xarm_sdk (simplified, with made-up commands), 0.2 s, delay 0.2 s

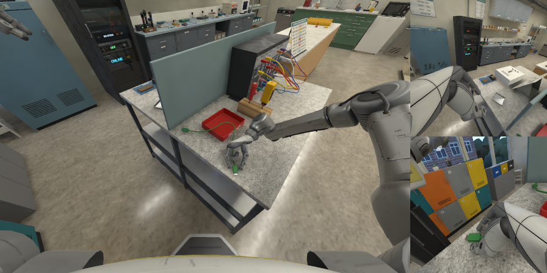R 439 -132 875, -77 9 -63, 12 99 0, 19, tips 14 26 134, 17 75 135, 7 47 80, -11 43 71. L 521 425 1342, 37 -53 -76, -82 -57 0, 17, tips 15 -27 134, 16 -74 136, 7 -47 80, -11 -43 71. Base. Head 0 48. Camera 132 1 1412, 67 0 -74, 0 -100 0
right.set_servo_cartesian([439.2, -131.7, 875.5, -179.6, -51.1, 172.6])
right.set_gripper_position(160)
right.move_thumb(14.4, 25.6, 134.2)
right.move_index(16.7, 75.4, 135.4)
right.move_middle(6.6, 47.1, 79.9)
right.move_ring(-10.7, 43.4, 71.2)
left.set_servo_cartesian([520.6, 425.2, 1342.0, 179.9, -40.3, -55.1])
left.set_gripper_position(143)
left.move_thumb(14.7, -26.9, 134.4)
left.move_index(16.1, -74.5, 135.6)
left.move_middle(6.6, -46.7, 80.4)
left.move_ring(-10.7, -43.3, 71.3)
base.move(0.0, 0.0, 0.0)
head.move(0.1, 47.9)

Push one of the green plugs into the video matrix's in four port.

right.set_servo_cartesian([438.2, -131.4, 870.8, -180.3, -50.8, 173.2])
right.set_gripper_position(4)
right.move_thumb(15.5, 31.4, 134.4)
right.move_index(16.9, 66.7, 135.5)
right.move_middle(6.5, 46.8, 79.9)
right.move_ring(-10.7, 44.0, 70.8)
left.set_servo_cartesian([521.8, 425.1, 1341.8, 179.9, -40.2, -55.1])
left.set_gripper_position(145)
left.move_thumb(14.5, -26.3, 134.3)
left.move_index(15.6, -74.6, 135.8)
left.move_middle(6.5, -46.7, 80.5)
left.move_ring(-10.7, -43.3, 71.5)
base.move(0.0, 0.1, 0.0)
head.move(0.1, 47.7)
